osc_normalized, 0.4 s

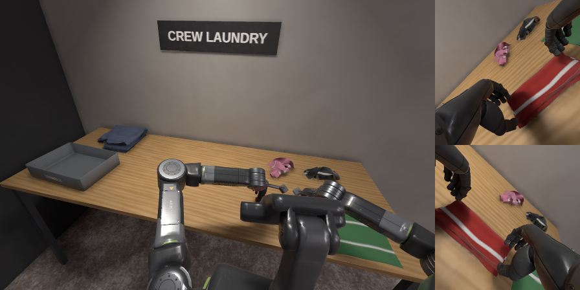R 593 -117 71, 3 1 -100, 99 17 3, 43, tips 15 18 124, 21 76 126, 4 76 126, -12 77 122, -28 78 109. L 588 75 71, 3 0 -100, -99 11 -3, 43, tips 15 -18 124, 21 -76 125, 4 -76 126, -12 -76 122, -28 -78 110. Base. Camera -109 71 733, 83 26 -50, 31 -95 2

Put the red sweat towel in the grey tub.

[0.257, 0.006, -0.071, -0.016, 0.070, -0.001, 0.27, -0.003, 0.044, -0.001, 0.000, -0.031, -0.001, 0.000, -0.018, -0.001, 0.000, -0.014, 0.000, 0.000, -0.014, 0.000, 0.262, -0.020, -0.074, 0.009, 0.072, -0.001, 0.27, 0.006, -0.048, -0.006, 0.000, 0.023, 0.000, 0.000, 0.016, 0.000, 0.000, 0.000, 0.000, 0.000, 0.013, 0.000, 0.000, 0.000, 0.000]
